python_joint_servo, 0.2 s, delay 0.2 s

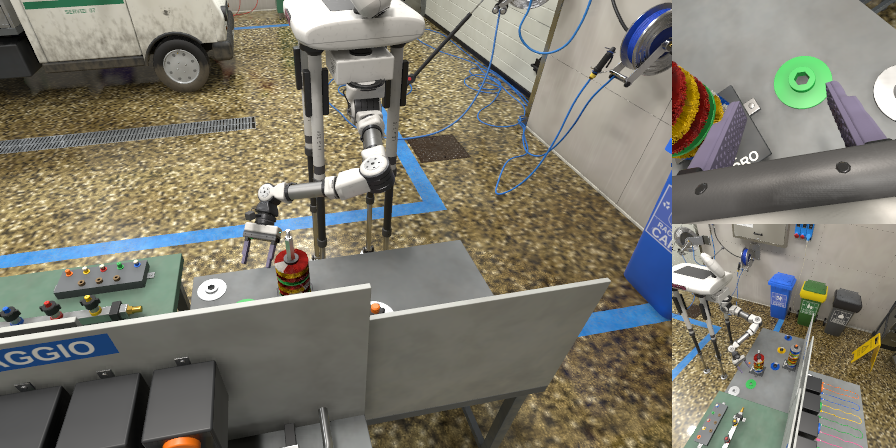R joints 4 86 110 111 -26 -81 76, 623 -451 137, 71 -34 -62, -44 -90 -1, 72. Torso joints 669. Base. Camera 1588 -380 1079, -75 15 -65, 21 98 -2
arm.servo_j([0.066, 1.492, 1.925, 1.946, -0.447, -1.416, 1.328])
arm.gripper.move(0.072)
torso.move(0.669)
base.move(0.000, 0.000, 0.000)

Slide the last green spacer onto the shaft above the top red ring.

arm.servo_j([0.160, 1.421, 1.974, 1.675, -0.394, -1.232, 1.355])
torso.move(0.668)
